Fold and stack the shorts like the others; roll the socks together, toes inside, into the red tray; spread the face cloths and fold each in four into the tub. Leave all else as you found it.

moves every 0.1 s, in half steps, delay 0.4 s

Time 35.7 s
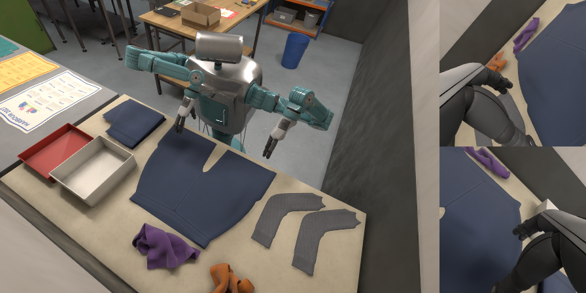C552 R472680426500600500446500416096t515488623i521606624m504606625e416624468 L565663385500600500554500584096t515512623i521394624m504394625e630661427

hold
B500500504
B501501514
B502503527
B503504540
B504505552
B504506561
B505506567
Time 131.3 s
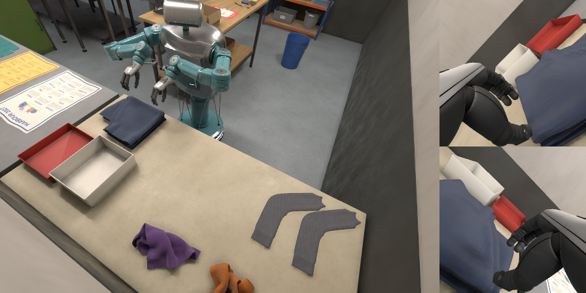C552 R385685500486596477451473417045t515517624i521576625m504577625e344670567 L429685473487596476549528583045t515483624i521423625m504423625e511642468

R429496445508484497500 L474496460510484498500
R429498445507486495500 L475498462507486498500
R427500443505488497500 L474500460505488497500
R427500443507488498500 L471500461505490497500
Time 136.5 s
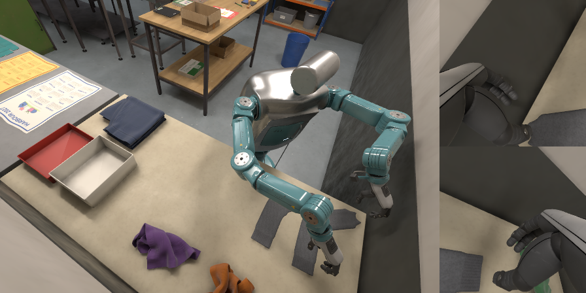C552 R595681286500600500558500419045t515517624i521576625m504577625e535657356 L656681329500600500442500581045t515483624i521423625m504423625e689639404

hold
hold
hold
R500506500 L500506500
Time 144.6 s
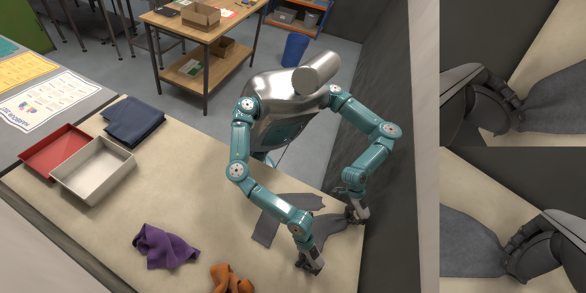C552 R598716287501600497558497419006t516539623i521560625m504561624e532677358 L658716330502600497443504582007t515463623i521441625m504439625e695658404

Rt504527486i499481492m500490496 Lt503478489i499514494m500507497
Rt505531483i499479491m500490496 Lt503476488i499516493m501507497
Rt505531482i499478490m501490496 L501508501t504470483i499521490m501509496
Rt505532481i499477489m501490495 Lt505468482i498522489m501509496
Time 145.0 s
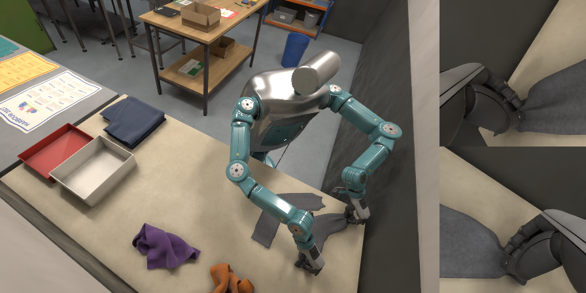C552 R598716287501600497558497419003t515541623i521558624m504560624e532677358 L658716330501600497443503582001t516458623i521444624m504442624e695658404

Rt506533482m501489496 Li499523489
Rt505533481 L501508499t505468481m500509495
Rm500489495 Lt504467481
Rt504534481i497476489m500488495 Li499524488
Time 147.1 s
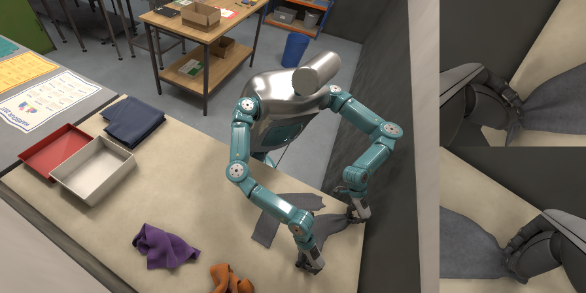C552 R598714287501600498558498419000t515541623i520556625m504556624e532677358 L658713330501600498443503582000t516456623i522444625m503449623e695657404

R478440513 L481442510
R471446517 L474446514
R464452522 L466452518
R459458525 L463456521
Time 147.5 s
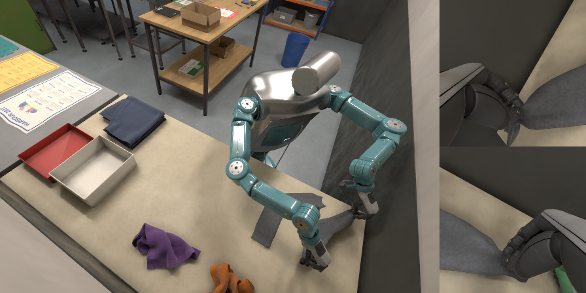C552 R596699288501600499558498418000t515541623i520556625m505556624e531670356 L657699331501600499442501582000t516456623i522444625m503449623e695650404

R454468528 L456470525
R450482533501502501500 L454482528
R447494536e439498518 L451494531500502500500
R447498539500504500500 L451498534500504500500e484488494
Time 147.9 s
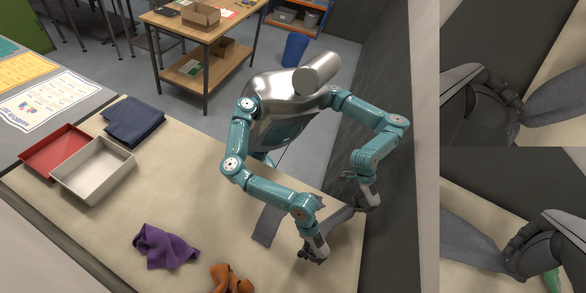C552 R589688293501600499558498418000t515541623i520556625m505556624e523666357 L650688335501600499442501582000t516456623i522444625m503449623e692644403

R450500541500504500500 L453500535500506500500
R452500543503504500500 L453498535
R450500541503504500500 L454500537501504501500
R450500541 L454500537e477486493
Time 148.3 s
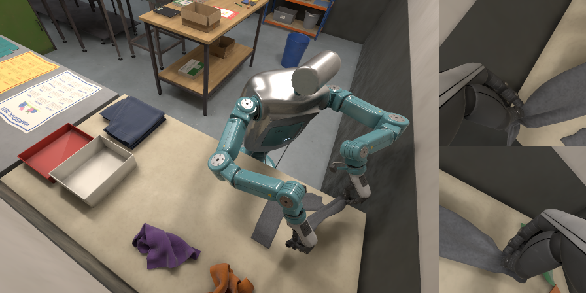C552 R578686300501600498556498417000t515541623i520556625m505556624e510666361 L640686342501600499444502583000t516456623i522444625m503449623e688641402

R452500543500502500500 L454500537501502499500e474472496
R452500543 L454500537501504499500e470474495
R454500540501504501500 L458500532e476484494
R460500534 L463500529501502501500e479482497
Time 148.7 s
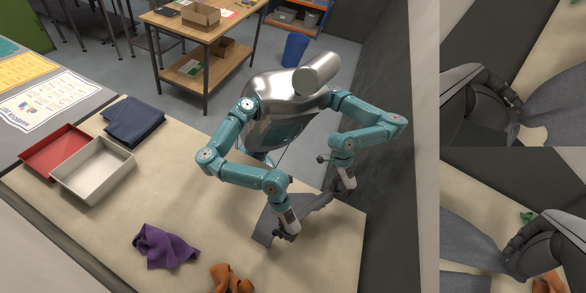C552 R569686308501600499554498416000t515541623i520556625m505556624e502667365 L631685348500600499446501584000t516456623i522444625m503449623e685641400

R470500524 L472500523e477480499
R480500517 L481500515e487480502
R491500510 L491500508e493488502
Le499494501
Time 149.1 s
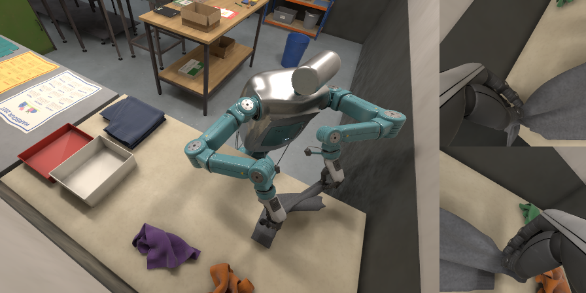C552 R559686317500600499552499415000t515541623i520556625m505556624e490666373 L622685356501600499448501585000t516456623i522444625m503449623e679636399

L500500500
hold
hold
R499500501 L499500504
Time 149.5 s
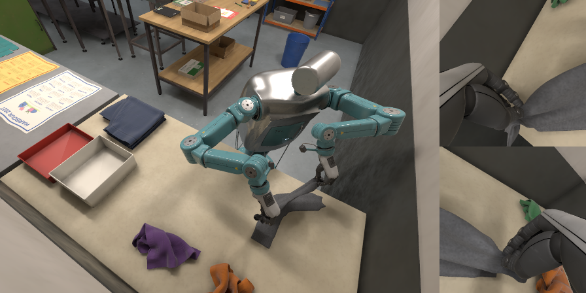C552 R555685320500600499552499415000t515541623i520556625m505556624e485665378 L619685359501600499448501585000t516456623i522444625m503449623e676632399

R496502504 L496502507
R491502513499500499500 L491502513499500499500
R488504519 L488504519
R486510522 L486510522497502500500
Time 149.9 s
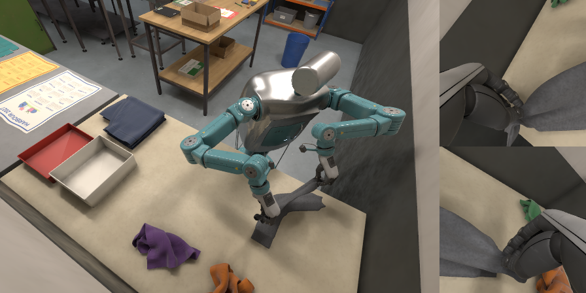C552 R555685320500600499552499415000t515541623i520556625m505556624e485665377 L619685359501600499448501585000t516456623i522444625m503449623e676632399

R489516522 L486518522
R491524516 L490526518
R493530507 L495530509
R501532496 L502530494
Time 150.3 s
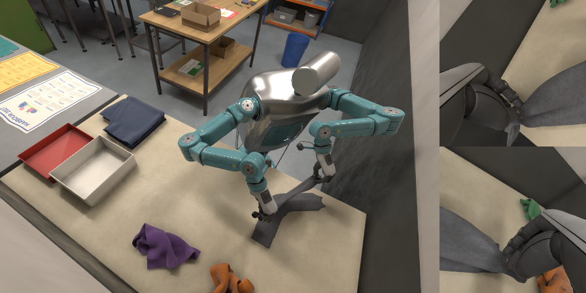C552 R553686323501600498552498415000t515541623i520556625m505556624e483665380 L617686362501600498448502585000t516456623i522444625m503449623e675632399

R509528484499500499500 L509528484
R514522478 L514522478
R517520475 L516518476
R517518475 L517520475
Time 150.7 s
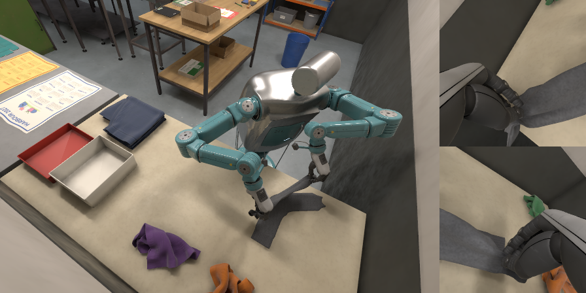C552 R552691326501600498552498415000t515541623i520556625m505556624e479665384 L615691365501600498449502586000t516456623i522444625m503449623e674634398

R515520474 L515520474
R514522475 L514520475e507506501
R513524479 L514524478
R512524481 L513526479
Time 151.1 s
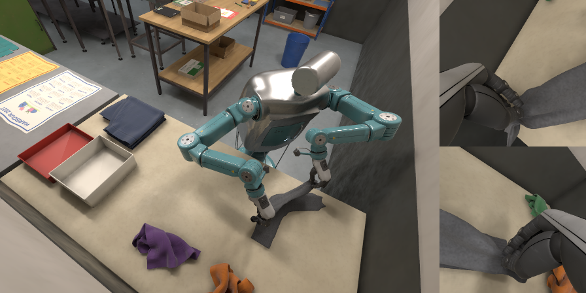C552 R555696321501600498552498415000t515541623i520556625m505556624e482667382 L618696360501600498448502586000t516456623i522444625m503449623e675637397

R512528481 L512528481
R512528481 L510528482
R512528484 L510530485
R509530487 L510530485
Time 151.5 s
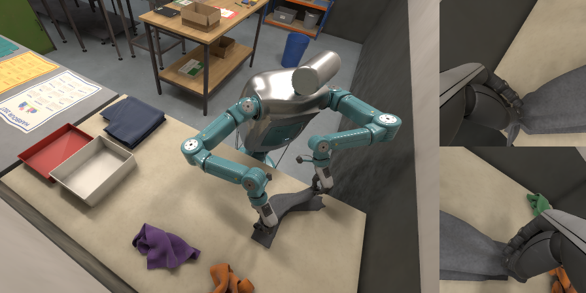C552 R558701316502600498552497415000t515541623i520556625m505556624e485670378 L621701355501600498448502586000t516456623i522444625m503449623e677639397

R508532488 L508530485
R505530488 L506528490
R504526493 L502526494
R504518496 L501518496
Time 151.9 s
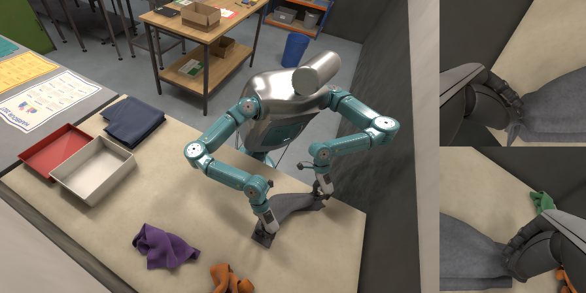C552 R560707313501600498552497415000t515541623i520556625m505556624e488673376 L623707352501600498448502586000t516456623i522444625m503449623e678644397

R503512497 L503512497
hold
hold
hold
